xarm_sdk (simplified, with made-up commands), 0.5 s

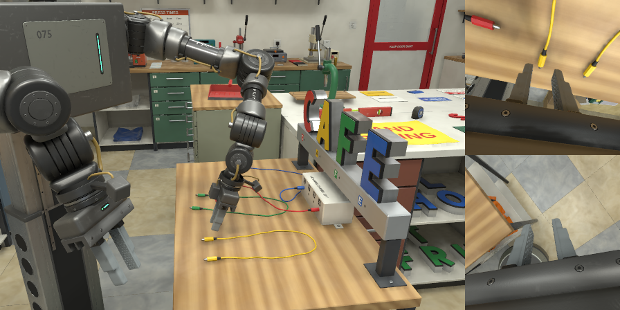R 558 -257 253, 39 10 -91, 26 -97 0, 28. L 423 172 60, -25 -22 -94, 66 -75 0, 28. Base. Camera 950 -561 637, -50 78 -38, 84 54 0
right.set_servo_cartesian([558.0, -257.2, 253.3, -180.0, -23.9, 14.8])
right.set_gripper_position(219)
left.set_servo_cartesian([422.7, 171.6, 60.2, 179.9, 19.3, 41.1])
left.set_gripper_position(219)
base.move(0.0, 0.0, 0.0)

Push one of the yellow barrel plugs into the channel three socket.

right.set_servo_cartesian([558.1, -257.9, 253.0, -179.9, -23.8, 14.8])
left.set_servo_cartesian([418.6, 168.0, 41.7, 179.9, 19.3, 41.2])
